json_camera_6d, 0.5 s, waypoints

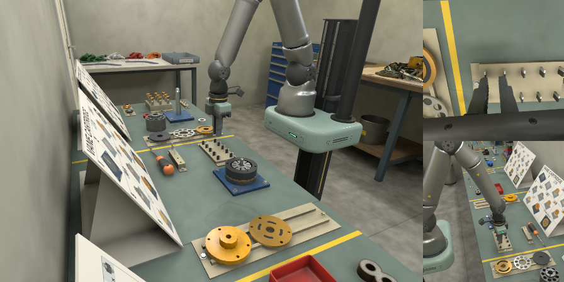R 21 -34 993, -2 91 42, 47 38 -80, 14. Base. Camera 447, 2 -91 -42
{"arm": {"position": [0.021, -0.034, 0.993], "rotation": [0.884, -0.180, 0.431, 0.467, 0.382, -0.798], "gripper": 0.014}, "base": [0.000, 0.000, 0.000]}

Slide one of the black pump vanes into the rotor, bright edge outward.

{"arm": {"position": [0.017, -0.028, 1.010], "rotation": [0.906, -0.160, 0.391, 0.422, 0.389, -0.819], "gripper": 0.014}, "base": [0.000, 0.000, 0.000]}
